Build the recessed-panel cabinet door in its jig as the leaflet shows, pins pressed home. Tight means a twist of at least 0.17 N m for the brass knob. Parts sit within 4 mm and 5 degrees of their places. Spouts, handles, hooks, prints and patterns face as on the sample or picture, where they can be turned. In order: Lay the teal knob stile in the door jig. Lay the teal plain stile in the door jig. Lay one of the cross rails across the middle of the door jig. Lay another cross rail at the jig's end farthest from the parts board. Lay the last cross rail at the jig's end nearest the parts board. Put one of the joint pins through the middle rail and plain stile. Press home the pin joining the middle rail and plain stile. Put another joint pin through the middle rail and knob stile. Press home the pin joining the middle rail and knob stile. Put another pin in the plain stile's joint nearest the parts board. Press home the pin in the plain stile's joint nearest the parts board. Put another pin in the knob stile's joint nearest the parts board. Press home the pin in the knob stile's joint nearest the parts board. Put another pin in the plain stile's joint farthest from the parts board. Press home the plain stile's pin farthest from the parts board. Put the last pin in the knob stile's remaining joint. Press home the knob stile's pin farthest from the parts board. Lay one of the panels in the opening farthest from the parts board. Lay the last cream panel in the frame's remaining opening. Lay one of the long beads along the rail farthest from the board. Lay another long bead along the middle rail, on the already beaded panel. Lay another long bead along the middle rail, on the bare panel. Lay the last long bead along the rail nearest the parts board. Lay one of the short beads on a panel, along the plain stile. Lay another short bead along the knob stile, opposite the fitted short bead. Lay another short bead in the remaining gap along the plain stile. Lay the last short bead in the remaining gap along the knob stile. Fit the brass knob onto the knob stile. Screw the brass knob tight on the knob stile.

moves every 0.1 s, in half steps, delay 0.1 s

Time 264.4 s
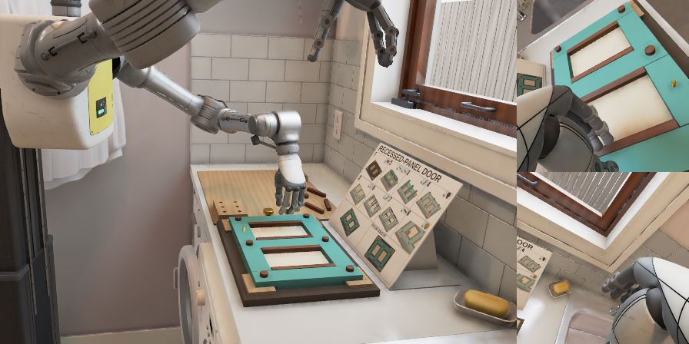C516 R543506459500600500600500495103t509490633i525612635m507613635r489613631e469494400 L527616568487596526457471585020t516468634i525432635m506431635r489431631e464566641

L520498538494464495500
L518498539496464494500
L518498539496464494500
L520498538494464493500
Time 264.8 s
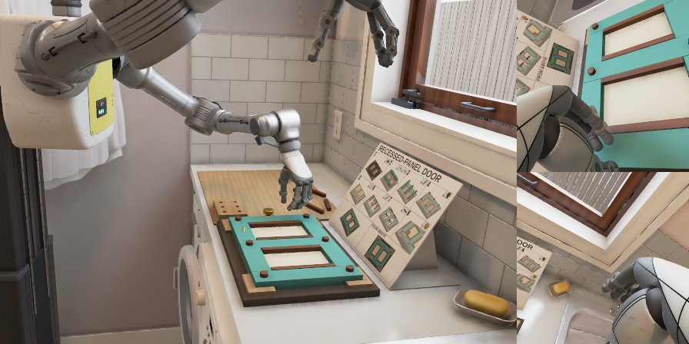C516 R543506459500600500600500495103t509490633i525612635m507613635r489613631e469494400 L532616576484597518434476572020t516468634i525432635m506431635r489431631e459568645

L520500538494464493500
L520500538496462494500
L520498538497464492500
L519498537497464492500
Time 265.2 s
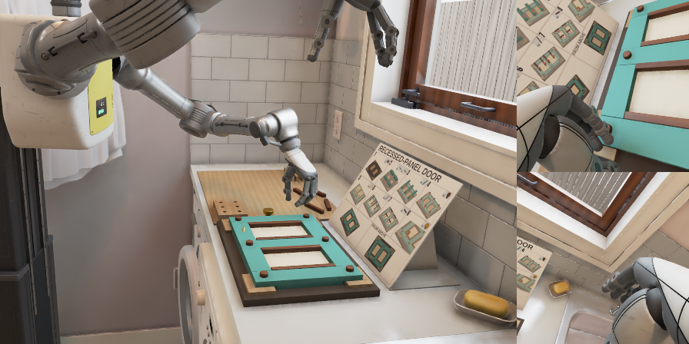C516 R543506459500600500600500495103t509490633i525612635m507613635r489613631e469494400 L537616584484598509416482551020t516468634i525432635m506431635r489431631e454571647

L518500539499464493500
L518500539499464493500
L519498537500464491500
L519498535500464491500
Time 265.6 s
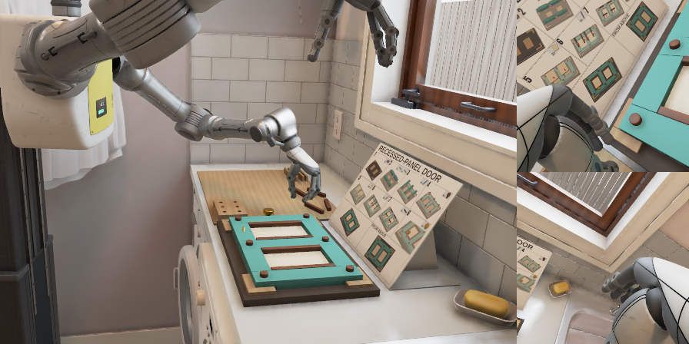C516 R543506459500600500600500495103t509490633i525612635m507613635r489613631e469494400 L542616592488599503404487526020t516468634i525432635m506431635r489431631e451574647

L517498536500464491500
L517498536500464491500
L519498535501464492500
L519500535501464492500
